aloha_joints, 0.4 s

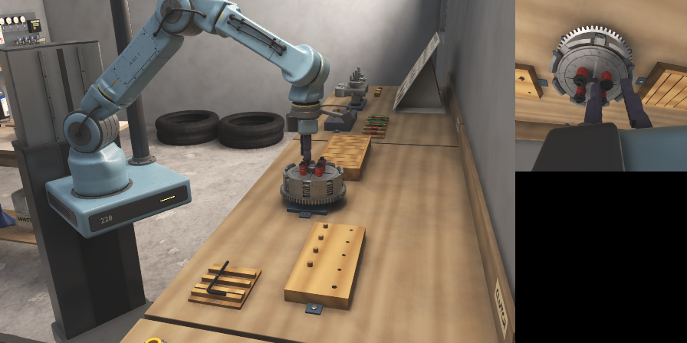R joints -38 41 -14 79 -10 72 127, 578 292 111, 0 0 -100, -82 57 0, 26. Torso joints 482. Base. Camera 1305 -438 460, -73 59 -35, 64 77 -5
[-0.659, 0.720, -0.250, 1.370, -0.167, 1.263, 2.209, 0.36, 0.482, 0.000, 0.000, 0.000]

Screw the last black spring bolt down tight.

[-0.537, 0.731, -0.030, 1.325, -0.332, 1.275, 1.441, 0.36, 0.482, 0.000, 0.000, 0.000]
